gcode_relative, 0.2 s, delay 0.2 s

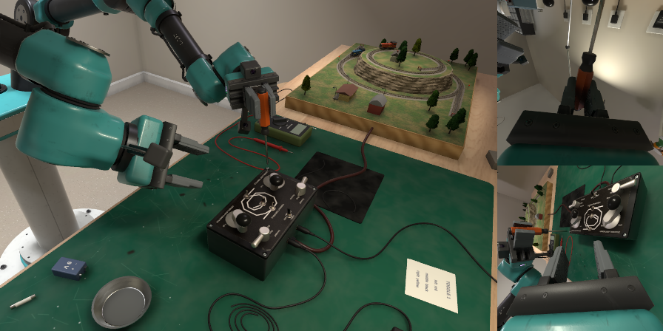R 926 -160 149, 56 66 -50, 25 -71 -66, 44. L 964 -2 200, 71 -71 -1, 70 70 12, 17. Camera 1196 -489 465, -37 71 -60, 87 49 4

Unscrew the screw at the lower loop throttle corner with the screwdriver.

T2 G91 G1 X-0.2 Y-0.5 Z-1.1 A1.1 B0.2 C-4.9 S0.0
